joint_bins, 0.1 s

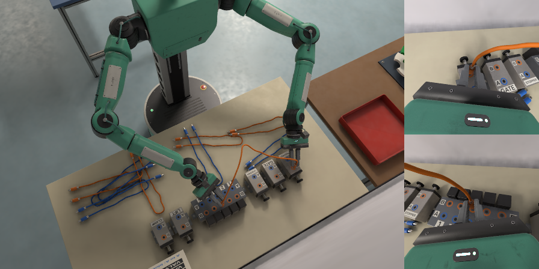R joints 79 37 -103 78 -146 21 60, 830 -187 81, 77 33 -54, 39 -92 0, 13. L joints 77 37 -98 77 -139 24 50, 833 189 81, 76 -31 -57, -38 -92 0, 13. Torso joints 654. Base. Camera 1057 -387 1389, -38 19 -91, 46 89 -1

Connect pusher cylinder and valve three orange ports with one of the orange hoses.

125 127 129 125 126 127 128 0 126 127 129 125 127 126 128 0 128 128 128 128
